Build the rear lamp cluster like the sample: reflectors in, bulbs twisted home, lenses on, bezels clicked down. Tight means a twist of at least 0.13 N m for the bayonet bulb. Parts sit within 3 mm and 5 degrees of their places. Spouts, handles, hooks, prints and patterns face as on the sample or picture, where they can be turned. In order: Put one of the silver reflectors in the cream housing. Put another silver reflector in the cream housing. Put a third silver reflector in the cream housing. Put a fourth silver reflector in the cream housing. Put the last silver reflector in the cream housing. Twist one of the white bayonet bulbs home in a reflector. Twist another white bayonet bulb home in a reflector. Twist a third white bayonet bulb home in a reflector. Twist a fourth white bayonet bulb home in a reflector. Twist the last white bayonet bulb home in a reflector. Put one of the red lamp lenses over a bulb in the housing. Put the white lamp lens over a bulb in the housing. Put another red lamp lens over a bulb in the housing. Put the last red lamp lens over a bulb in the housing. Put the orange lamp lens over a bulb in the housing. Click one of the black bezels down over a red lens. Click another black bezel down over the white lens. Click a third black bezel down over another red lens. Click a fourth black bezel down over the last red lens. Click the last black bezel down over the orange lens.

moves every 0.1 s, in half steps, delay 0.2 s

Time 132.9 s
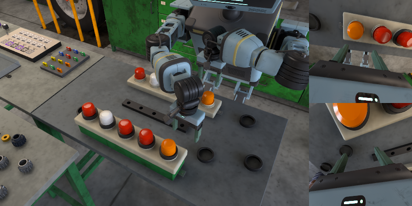C543 R523679393500600501421499561081e500632465 L554675461500600499419500558070e606619405

B496520512
B497514508
B498507504
hold
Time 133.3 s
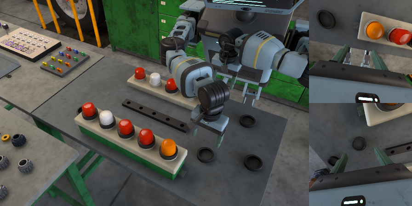C543 R538679388500600501419499558081e512632459 L565675456500600499416500555070e620619403

hold
hold
hold
hold
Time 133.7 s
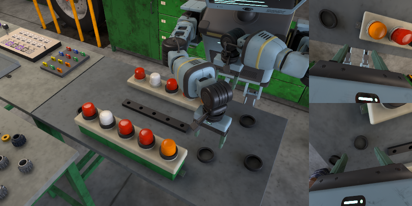C543 R538679388500600501419499558081e512632459 L565675457500600499416500555070e620619403

hold
hold
R500516500
R500534500
R500558500
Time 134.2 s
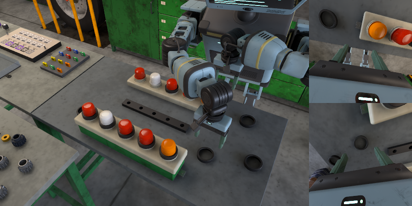C543 R538679388500600501419499558081e512633459 L565675457500600499416500555070e620619403

R500572498500498500500
R500564498
R500542500
R500520500498500500500
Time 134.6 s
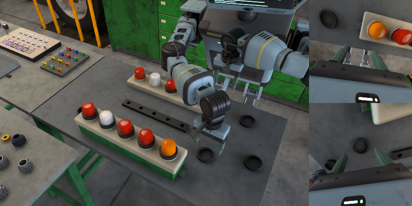C543 R538692388500600502418499557081e511640459 L565675456500600499416500555070e621619403

R500506500
hold
hold
hold
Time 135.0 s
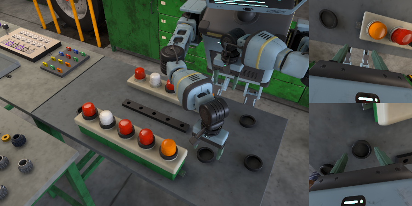C543 R538696388500600501418500557081e510641459 L565675456500600499416500555070e621619403

R498508502
R497518505
R497526505
R498528502
R498520500
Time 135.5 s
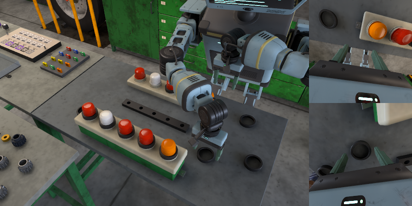C543 R538700388500600501418500557081e509643459 L565675457500600499416500555070e621619403

R500512500
hold
R500502500
R500500500500500500477
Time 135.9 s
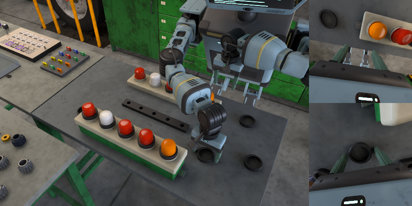C543 R537703388500600501418500557081e509645459 L565675456500600499416500555070e621619403

hold
hold
hold
hold
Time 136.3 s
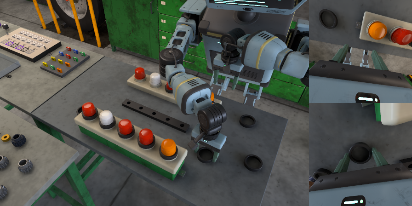C543 R538703388500600501418500557063e509645459 L565675456500600499416500555070e621619403

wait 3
R498484502
R495466507
R488448528
R479438551
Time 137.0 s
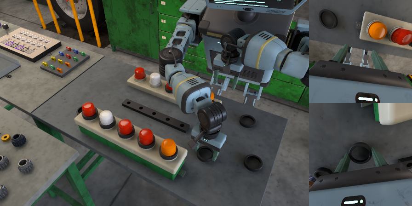C543 R537699389500600501418500558063e508643460 L565675456500600499416500555070e621619403

R468440571
R463448582
R460460588
R458466593 L502500498500500500511
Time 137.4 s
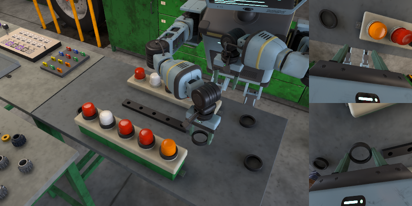C543 R531687403500600500418500557063e491637469 L565675457500600499416500555070e621619403

R459472595 L502502484
R459474595 L505502465
R459478595 L511504438
R459482597 L514506415
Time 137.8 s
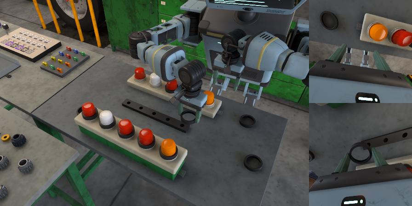C543 R521680423500600500418500557063e475634483 L566675453500600499416500555081e624620401

R457484597e447494584 L516508401
R457486595e454490587 L518508397
R455488597 L518508397
R455490599 L518508397
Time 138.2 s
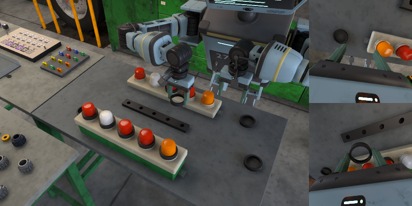C543 R512676444500600500418500557063e463633502 L570676432500600500416500555081e638625397

R455492599 L518510397e550514495
R457494597 L518512395e544514496
R457496597502498500500 L518514395e536516495
R457500597 L516518397500498500500e528514498
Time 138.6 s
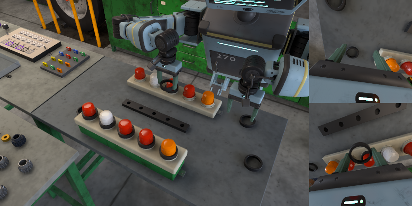C543 R503674465500600500418500558063e456634524 L574679409500600500416500555081e650629395

R457506595 L516524399
R461508584 L516528401
R474518556 L516542411498500498500
R487524526 L512552426
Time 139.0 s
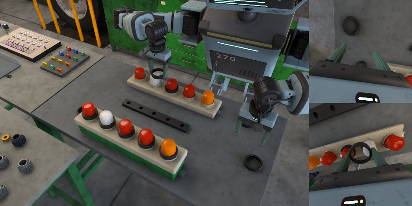C543 R494675485500600500418500557063e456637550 L578684387500600501416500554081e655633395

R495516507 L506550455
L501540482
L500522498
hold
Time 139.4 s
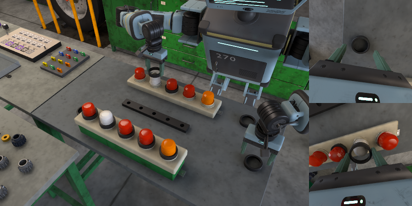C543 R492678489500600501418499557063e456638555 L580694376501600500416501554081e655639394

R500500500
hold
hold
R500510502 L500508502
R500522502 L498520502e500502500
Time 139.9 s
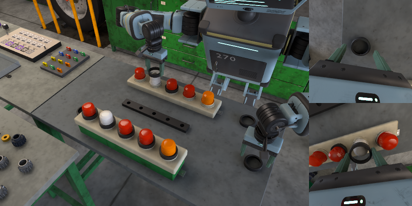C543 R492678489500600501418499557063e456638555 L580695376501600500416501554081e655639394

R500536500 L498528502
R500546500500500500490 L498526500
R498544500 L500520500
R500534500 L500512500500500500477
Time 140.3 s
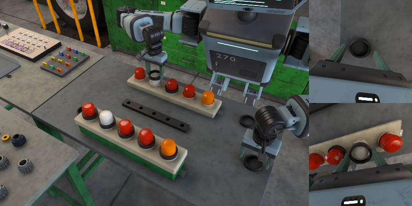C543 R492686489500600501418499557063e457640556 L580700377501600500416501554081e655640394

R500524500 L500506500
R500516500
R500512500
R500512500
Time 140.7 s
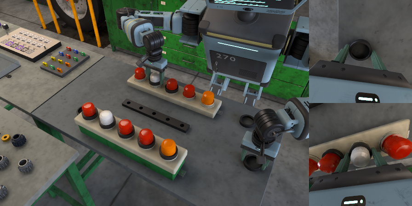C543 R492691489500600501418499557063e457642556 L580702377501600500416501554063e654641394

R500516500
R500520500
R500526500
R500534500
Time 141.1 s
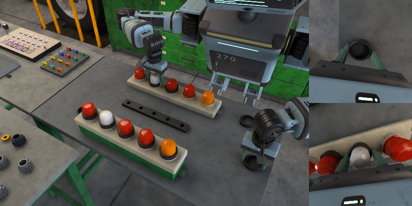C543 R492693489500600501418499557063e457642557 L580702377501600500416501554063e654641394

R500536500
hold
hold
hold
hold
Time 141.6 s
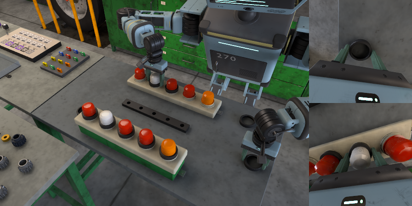C543 R492693489499600500418499557063e457643557 L580702377501600500416501554063e654641394

L494500497
L493500495
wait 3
R500518500 L496486501
R500504500 L493466505
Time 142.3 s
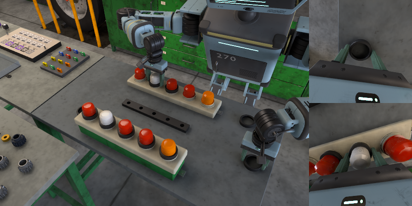C543 R492693489499600500418499557063e457643557 L580702377501600500416501554063e654641394

R502500500 L483444525
R502500500502500498510 L474434548
R500500500502500498507 L463438568e472466502
R500500500 L455450579e464466503
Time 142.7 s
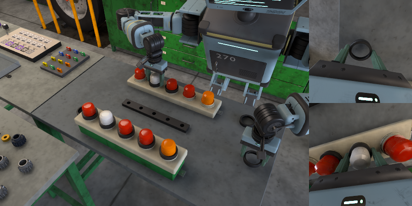C543 R492693489499600501418499557063e457643557 L577693380501600500416501554063e652637394

R500498500 L451460586e456470504
R500492500 L452466588
R500478500500506500500 L450470590
R500464500500512500500 L450474590
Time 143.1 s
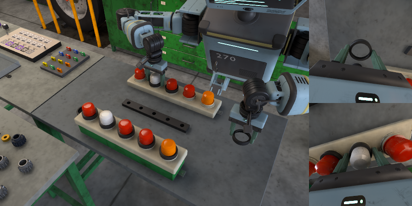C543 R492693489500600501418499557070e457642556 L567682398501600499416501554063e642630395

R496438499500520500500 L448480590
R489416495500524500500e497490494 L448482590e434480519
R472410488500526500500e498472486 L448484590500498502500e433478526
R451416479500526500500e498468484 L448486590e431484528
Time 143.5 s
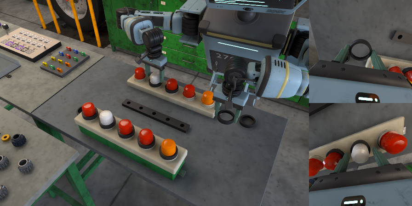C543 R491682489500600501425499566070e456640555 L556676417501600499416501554063e628626399

R431428469500526500500e498476482 L448490590e428486532
R420444465502526500500 L446492592e425486539
R412458462500526500500 L446492592
R408470460500524500511 L448498592
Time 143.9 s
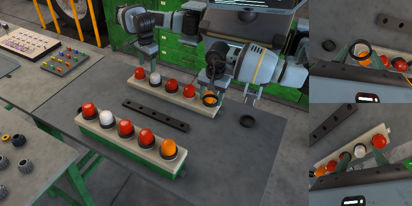C543 R479665483500600501439499579070e456635551 L544674437501600499415501553063e611622406

R403480459500526502500 L448502590
R401488457500526502500 L453508581
R401496457500526502500 L467518555
R401504457500526502500 L485524524
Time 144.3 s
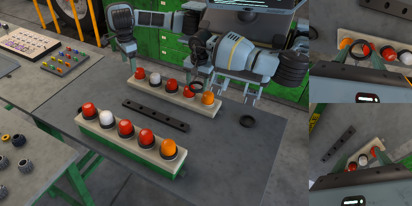C543 R459658474501600501456499590081e455633543 L533673457501600499415501553063e595622417

R403512455500526502500e502494453 L497518506
R403520455498526502500e503490451
R403528459499526504500
R406538461501526504500
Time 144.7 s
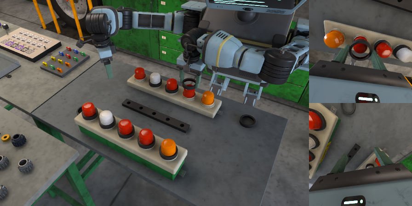C543 R438659465502600502474499597081e455632532 L529677463500600499415501553063e593624419

R412550460500524502500
R418562463500524502500
R431578471500526502500
R446592477501526504500
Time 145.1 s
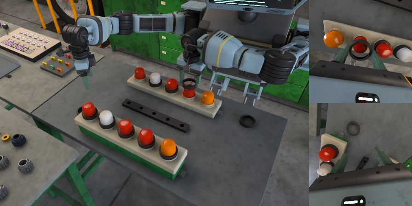C543 R419668456502600501493499600081e458632517 L529677463500600499415501553063e593624419

R468600486501526504500
R485598494500526502500
R494576499498520502500
R498550498498514502500
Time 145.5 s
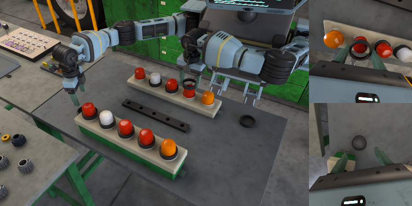C543 R409687453501600502513498599081e460640509 L529677463500600499415500553063e593624419

R500524500500508500500
hold
hold
hold
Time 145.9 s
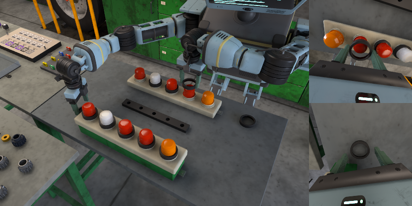C543 R409696453501600501523499597081e459643509 L529677463500600499415500553063e593624419

hold
hold
hold
L502500502
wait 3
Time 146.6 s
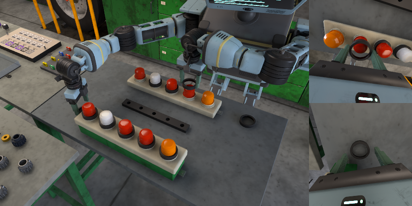C543 R409696453501600501523499597081e459643510 L530677463500600499415501553063e593624419

R502510498 L502510500e504498497
R502520498 L502522502
R502528498 L502538502
R502528498 L500550500500500500490
